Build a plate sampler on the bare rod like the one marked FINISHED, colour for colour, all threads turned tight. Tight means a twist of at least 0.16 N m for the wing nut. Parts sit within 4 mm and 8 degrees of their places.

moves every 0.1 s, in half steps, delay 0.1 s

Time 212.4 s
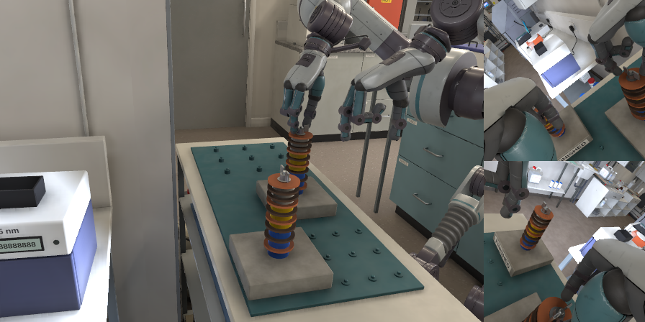C522 R539564478500600500434500425023t521528654i523589655m509554592e571487610 L568556439500600500599500512054t522493653i521392655m509446593e687510372

R491456530
R483472559500502500500
R472490585
R466496601501504498500
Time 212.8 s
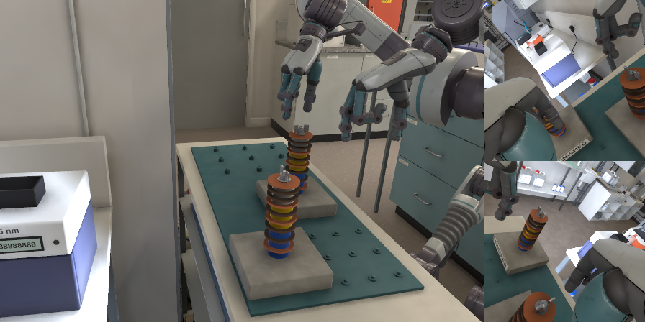C522 R537557486499600500435499424045t521513654i521603655m509554593e573491618 L568556439500600500599500512054t522493653i521392655m509446593e687510372

R465498605
R467496604500504500500
R467496604502504501500
R468496602
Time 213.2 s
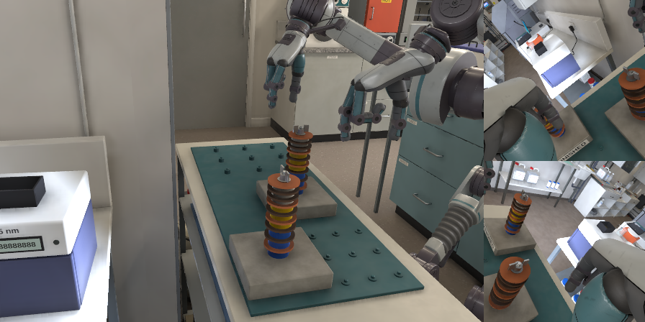C522 R530556507500600498433499426045t521513654i521603655m509554593e575511636 L568556439500600500599500512054t522493653i521392655m509446593e687510372

R471496587503502500500
R477498567503502500500
R486498537
hold
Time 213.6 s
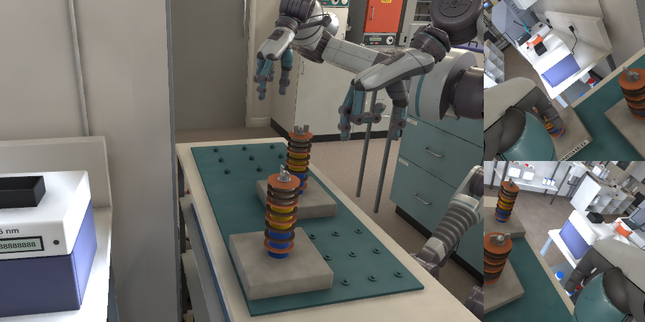C522 R525556524500600499432499426045t521513654i521603655m509554593e575540646 L568556440500600500599500512054t522493653i521392655m509446593e687510372

R500498500
hold
hold
hold
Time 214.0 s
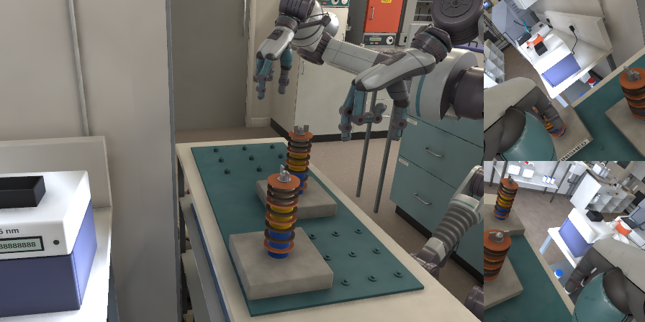C522 R525556524500600500432500427045t521513654i521603655m509554593e575539646 L568556439500600500599500512054t522493653i521392655m509446593e687510372

hold
hold
hold
hold
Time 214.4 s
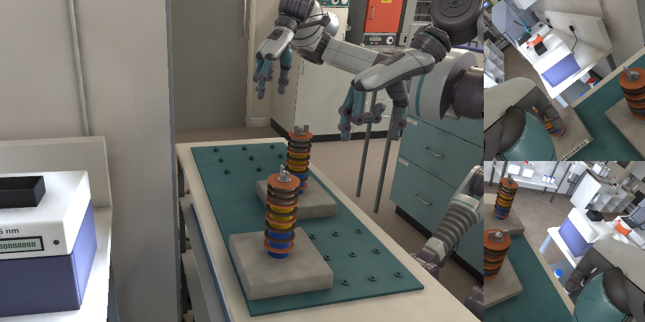C522 R525556524500600500432500427045t521513654i521603655m509554593e575539646 L568556439500600500599500512054t522493653i521392655m509446593e687510372

hold
hold
hold
hold
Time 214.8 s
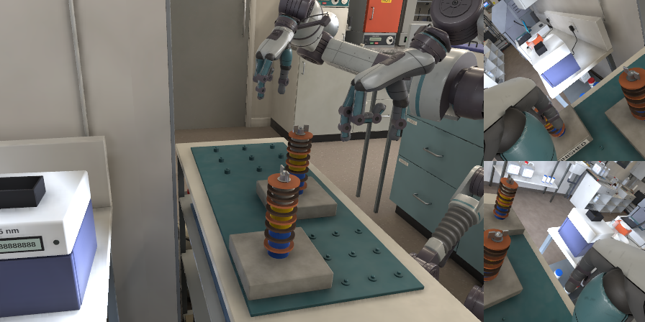C522 R525556524500600500432500427045t521513654i521603655m509554593e575539646 L568556439500600500599500512054t522493653i521392655m509446593e687510372

done
